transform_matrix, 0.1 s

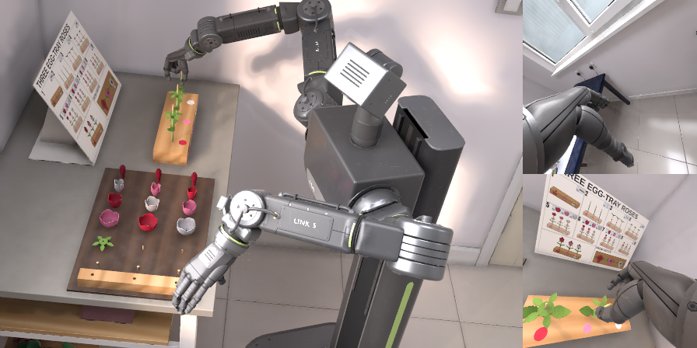R 338 -632 210, 6 12 -99, 64 -76 -5, 21, tips 13 16 104, 13 63 105, 5 36 62, -8 34 55, -18 33 50. L 483 272 353, 0 0 -100, -94 -34 0, 81, tips 13 10 103, 18 -89 104, 3 -90 105, -11 -90 102, -24 -88 86. Base. Camera 726 1116 1402, -28 -71 -65, -95 29 10
right matrix: 0.763 0.644 0.060 0.338 0.636 -0.763 0.116 -0.632 0.120 -0.051 -0.991 0.210; gripper: 0.021; thumb: 0.013 0.016 0.104; index: 0.013 0.063 0.105; middle: 0.005 0.036 0.062; ring: -0.008 0.034 0.055; little: -0.018 0.033 0.050
left matrix: 0.338 -0.941 -0.002 0.483 -0.941 -0.338 0.001 0.272 -0.001 0.002 -1.000 0.353; gripper: 0.081; thumb: 0.013 0.010 0.103; index: 0.018 -0.089 0.104; middle: 0.003 -0.090 0.105; ring: -0.011 -0.090 0.102; little: -0.024 -0.088 0.086
base: 0.000 0.000 0.000

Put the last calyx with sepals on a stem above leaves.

right matrix: 0.717 0.696 0.049 0.373 0.689 -0.717 0.101 -0.576 0.106 -0.039 -0.994 0.210; thumb: 0.013 0.016 0.105; middle: 0.005 0.037 0.062
left matrix: 0.338 -0.941 -0.003 0.483 -0.941 -0.338 0.000 0.272 -0.001 0.003 -1.000 0.353
